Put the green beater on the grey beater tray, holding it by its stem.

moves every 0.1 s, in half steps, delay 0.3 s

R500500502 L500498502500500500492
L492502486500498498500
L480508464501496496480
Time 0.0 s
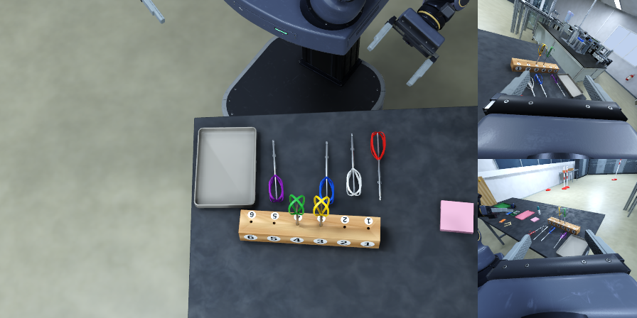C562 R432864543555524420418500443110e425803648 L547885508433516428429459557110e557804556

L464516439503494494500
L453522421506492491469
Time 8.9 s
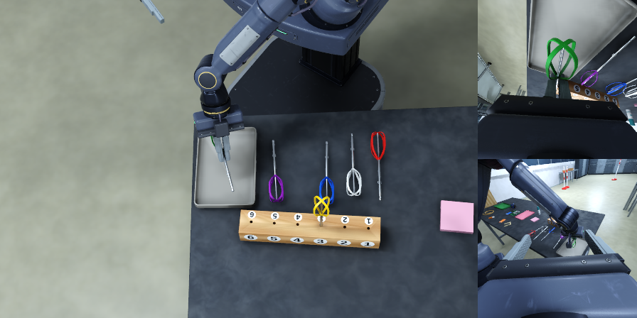C562 R432864543555524420418500443110e425803648 L449933477505587451598505519004e497825525

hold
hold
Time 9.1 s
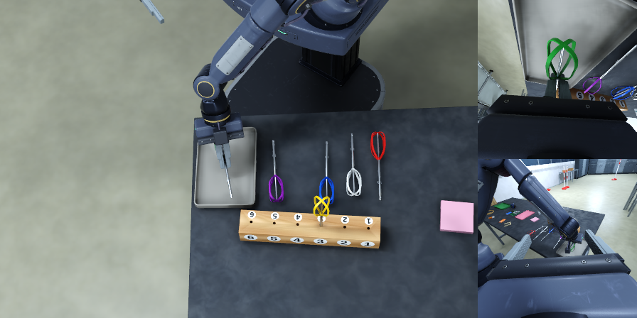C562 R432864543555524420418500443110e425803648 L449940477507587450599500514004e493829523

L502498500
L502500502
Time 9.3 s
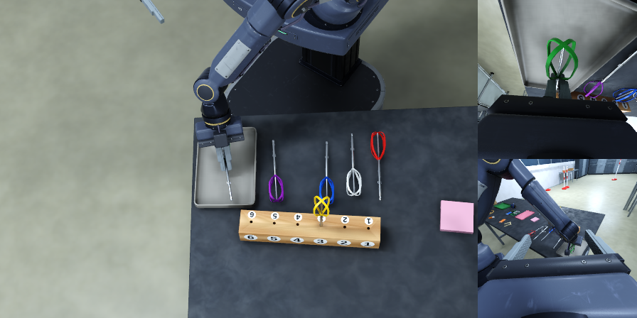C562 R432864544555524420418500443110e425803648 L449941478507586450599500513004e492830523

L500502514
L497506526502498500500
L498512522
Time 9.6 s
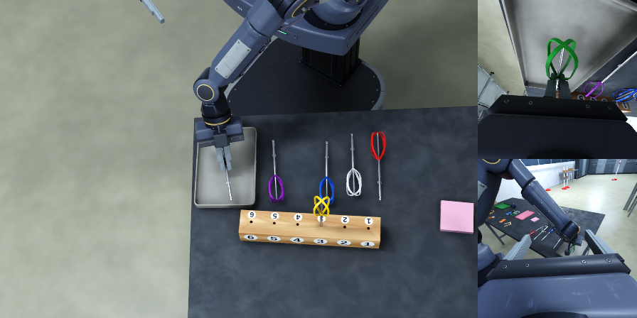C562 R432864544555524420418500443110e425803648 L449941478507586450599500513004e492830523

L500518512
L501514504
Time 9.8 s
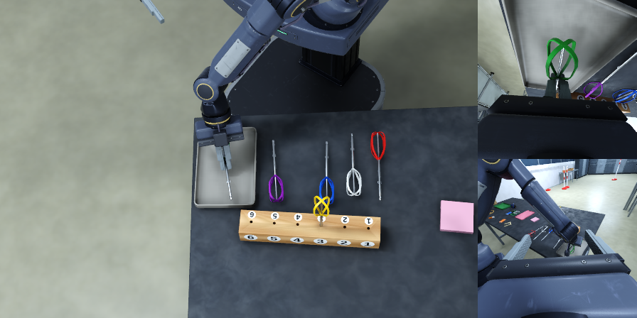C562 R432864544555524420418500443110e425803648 L448942480507587451599500514004e492830524

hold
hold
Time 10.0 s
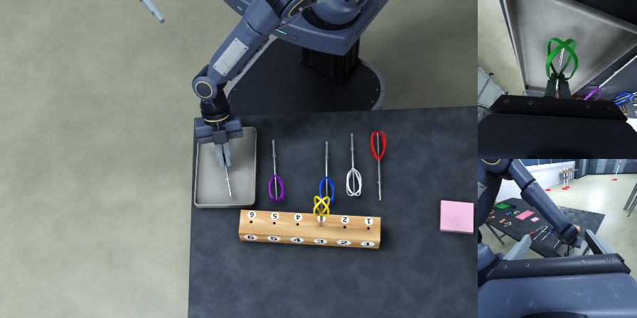C562 R432864544555524420418500443110e425803648 L448944481507587451599500514004e490831524

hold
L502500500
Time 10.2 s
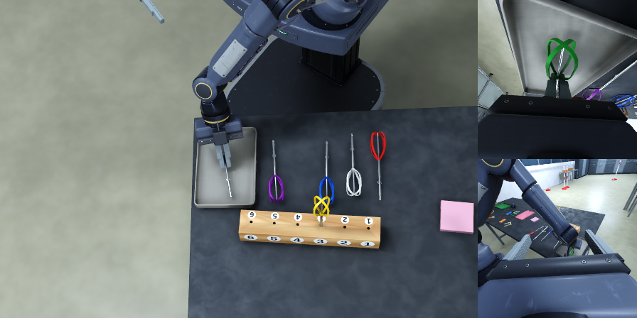C562 R432864544555524420418500443110e425803648 L448945481507587451599500514004e490831524

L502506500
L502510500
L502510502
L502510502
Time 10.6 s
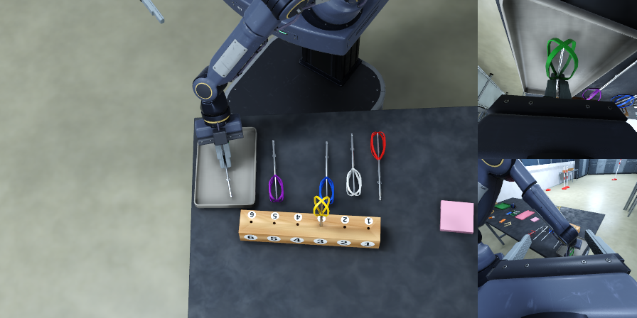C562 R432864544555524420418500443110e425803648 L448945481507587451599500514004e490832524

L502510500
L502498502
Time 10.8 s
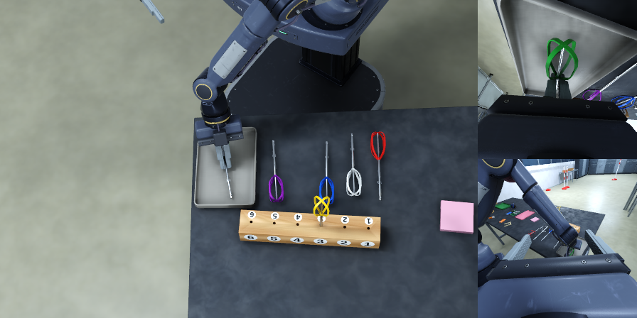C562 R432864544555524420418500443110e425803648 L448946481507587451599500514004e489832523

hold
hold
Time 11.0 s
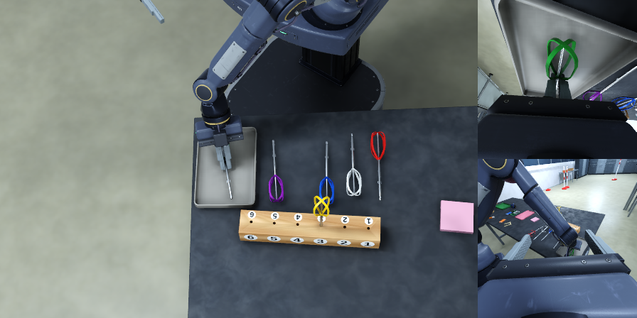C562 R432864544555524420418500443110e425803648 L448947481507587450599500514004e489833523

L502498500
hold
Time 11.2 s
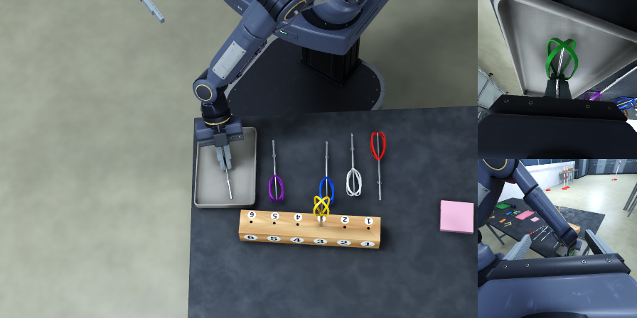C562 R432864544555524420418500443110e425803648 L448947481507587451599500514004e489833523

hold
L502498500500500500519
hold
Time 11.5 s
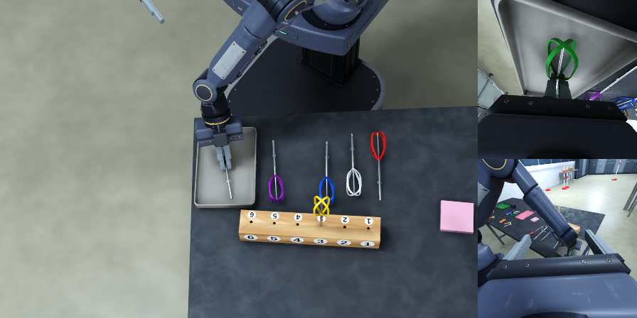C562 R432864544555524420418500443110e425803648 L448947481507587451599500514004e489833523

hold
hold
hold
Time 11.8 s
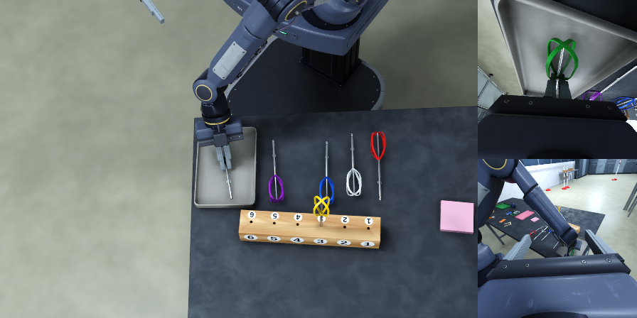C562 R432864544555524420418500443110e425803648 L448947481507587451599500514010e489833523

hold
L502492500498500500534
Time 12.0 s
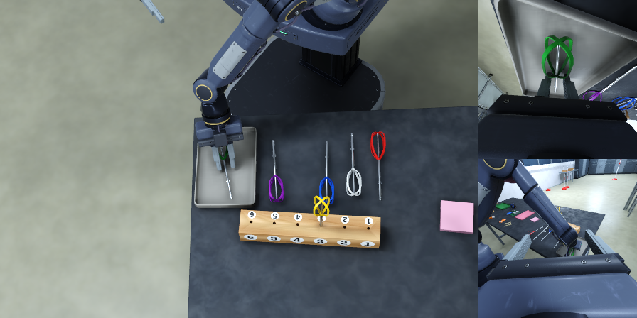C562 R432864544555524420418500443110e425803648 L448947481507587451599500514023e489833523

L502466500494500499500
L502438502490500500540
L507414507484500499540
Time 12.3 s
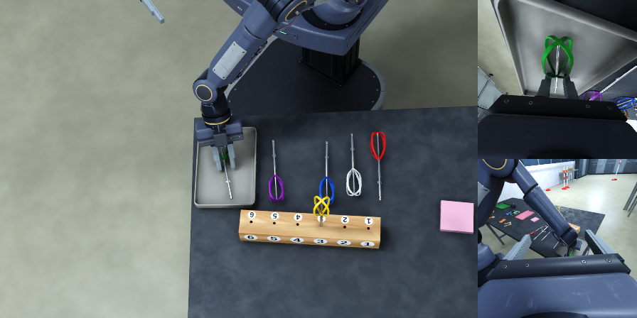C562 R432864544555524420418500443110e425803648 L448946481507587451599500514030e489832523

L520402516480500497540
L535406531476500496526
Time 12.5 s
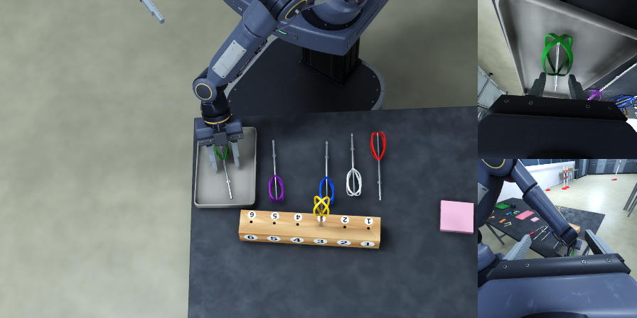C562 R432864543555524420418500443110e425803648 L448940481507585448599500514066e491829526

L549418545472500495514
L556432552472500495500
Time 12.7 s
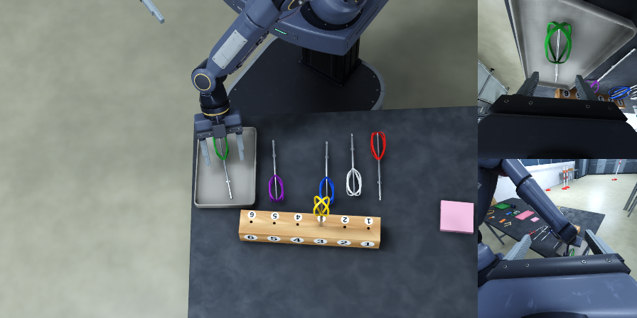C562 R432864544555524420418500443110e425803648 L449933482508582444599500514088e494823530

L552444550474500497500
L544460540480498499500
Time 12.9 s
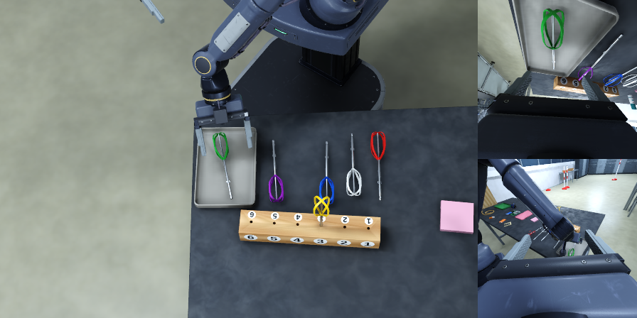C562 R432864544555524420418500443110e425803648 L453924486509577437599500514109e497816536

L532474528486498498500
L516486513
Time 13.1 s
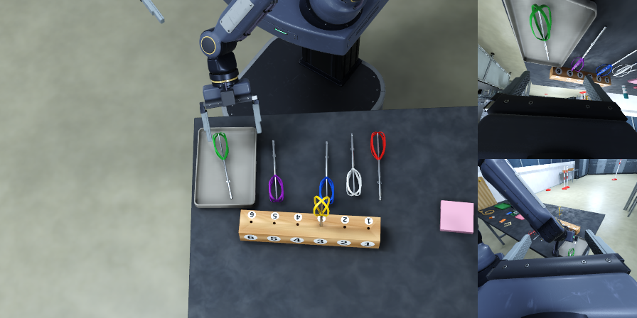C562 R432864544555524420418500443110e425803648 L459917491509570430599500513109e500812541

hold
hold
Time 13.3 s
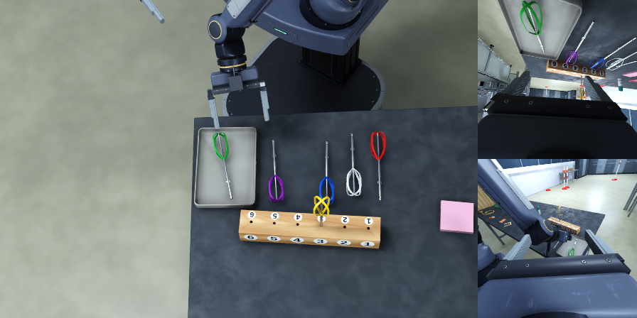C562 R432864544555524420418500443110e425803648 L463913495510565425599501514109e501810544

L502500502
hold
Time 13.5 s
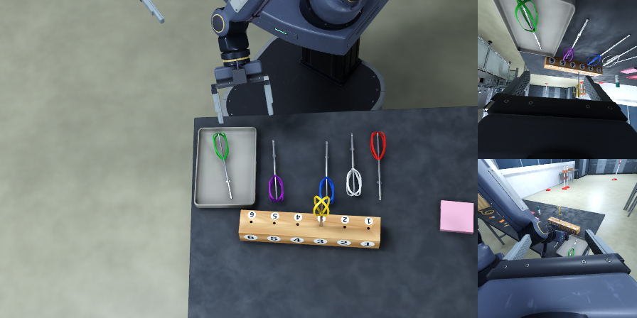C562 R432864544555524420418500443110e425803648 L464912496511564424599500514109e502810545

hold
L502500502
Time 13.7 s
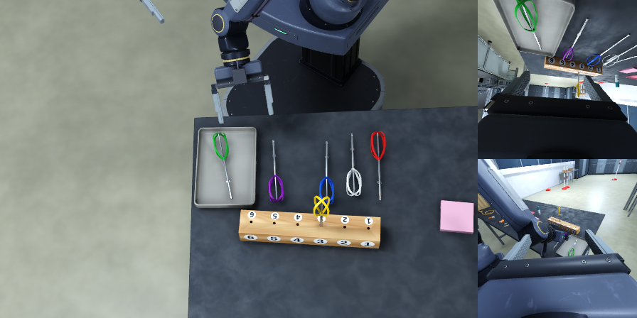C562 R432864543555524420418500443110e425803648 L464912496511564424599500514109e502810545

hold
hold
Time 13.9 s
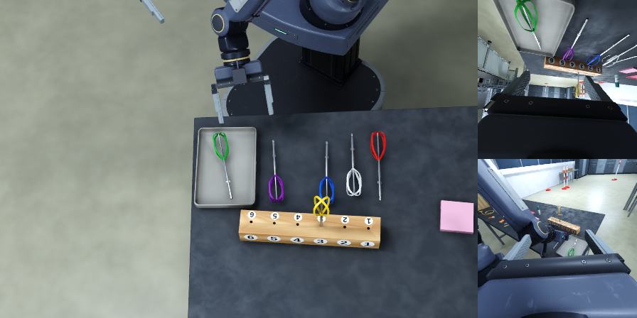C562 R432864544555524420418500443110e425803648 L464912496511564424599500514109e502810545

hold
hold
